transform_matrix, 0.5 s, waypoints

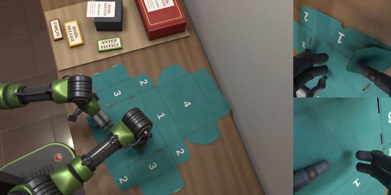R 554 -78 15, 17 45 -88, 30 82 48, 43, tips 0 -29 127, 12 30 131, -12 30 131. L 445 -14 56, 15 -53 -83, -22 80 -55, 45, tips 0 32 129, 12 -30 131, -12 -30 131. Base. Camera 433 -381 1208, 16 31 -94, 89 -46 0
right matrix: -0.938 0.299 0.174 0.554 0.346 0.824 0.449 -0.078 -0.009 0.481 -0.877 0.015; gripper: 0.043; thumb: 0.000 -0.029 0.127; index: 0.012 0.030 0.131; middle: -0.012 0.030 0.131
left matrix: -0.963 -0.223 0.152 0.445 -0.270 0.804 -0.530 -0.014 -0.004 -0.551 -0.834 0.056; gripper: 0.045; thumb: 0.000 0.032 0.129; index: 0.012 -0.030 0.131; middle: -0.012 -0.030 0.131
base: 0.000 0.000 0.000

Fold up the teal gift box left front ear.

right matrix: -0.940 0.296 0.173 0.552 0.342 0.814 0.469 -0.078 -0.002 0.500 -0.866 0.000; gripper: 0.061; thumb: 0.000 -0.054 0.133; index: 0.012 0.031 0.131; middle: -0.012 0.031 0.131
left matrix: -0.953 -0.258 0.160 0.447 -0.304 0.805 -0.510 -0.035 0.003 -0.534 -0.845 0.020; gripper: 0.044; thumb: 0.000 0.031 0.130; index: 0.012 -0.031 0.130; middle: -0.012 -0.031 0.130
